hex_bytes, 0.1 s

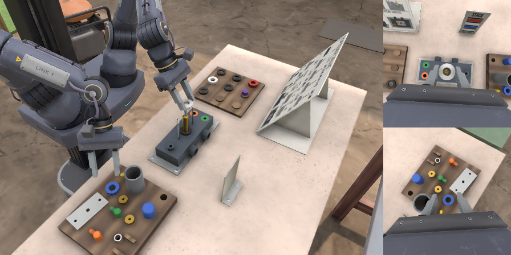R -226 681 463, 5 87 -50, -100 0 -9, 48. L -9 620 680, 42 87 -27, -54 0 -84, 39. Base. Camera 806, 1 73 68, 100 -1 0

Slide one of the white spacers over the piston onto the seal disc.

8008008008008008008FC7D57FB841800800800BE6800800800
